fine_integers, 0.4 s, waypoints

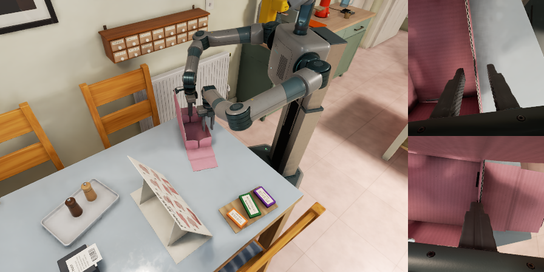R 599 -117 77, 0 0 -100, -1 -100 0, 0. L 522 27 69, 0 0 -100, -100 -4 0, 40. Base. Camera 835 1104 1100, -19 -69 -70, -97 24 2
59894,-11698,7739,31395,-120,-32,0,52239,2722,6892,-22604,21792,-1,3971,0,0,0

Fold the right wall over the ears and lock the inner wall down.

59853,-11690,7060,31414,-78,-42,0,53206,3742,11689,-24540,19570,-31,3971,-3,6,3
